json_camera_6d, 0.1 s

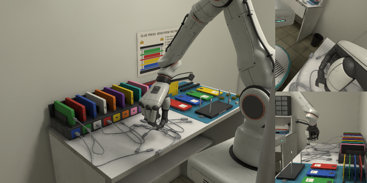R 94 157 1088, 9 96 28, -63 27 -73, 0, tips 24 56 155, 27 74 157, 9 64 89, -14 61 79, -31 59 72. Base. Camera 572, -2 -94 -34
{"arm": {"position": [0.094, 0.157, 1.088], "rotation": [0.771, 0.107, -0.628, -0.630, 0.270, -0.728], "gripper": 0.000, "thumb": [0.024, 0.056, 0.155], "index": [0.027, 0.074, 0.157], "middle": [0.009, 0.064, 0.089], "ring": [-0.014, 0.061, 0.079], "little": [-0.031, 0.059, 0.072]}, "base": [0.000, 0.000, 0.000]}

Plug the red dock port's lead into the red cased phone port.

{"arm": {"position": [0.094, 0.161, 1.098], "rotation": [0.682, 0.141, -0.718, -0.727, 0.242, -0.643], "gripper": 0.000, "thumb": [0.026, 0.068, 0.149], "index": [0.028, 0.063, 0.151], "middle": [0.009, 0.064, 0.089], "ring": [-0.014, 0.061, 0.079], "little": [-0.030, 0.059, 0.072]}, "base": [0.000, 0.000, 0.000]}
